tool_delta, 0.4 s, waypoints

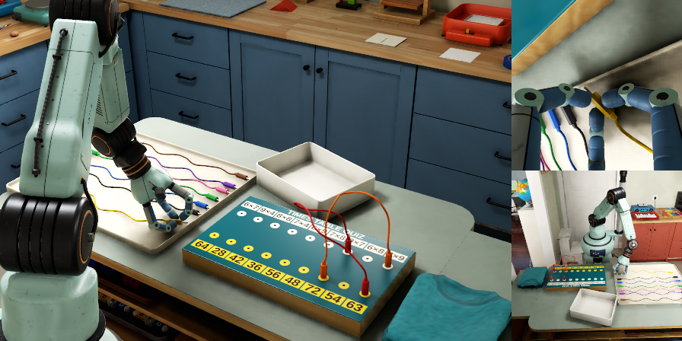R -190 852 1284, 49 87 -3, -87 49 5, 14, tips 0 -16 132, 13 7 132, -12 7 131. Base. Camera 1669, -1 49 87, 100 2 0

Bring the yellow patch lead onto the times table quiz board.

R500494490500500500486t500501499i497498498m503499499
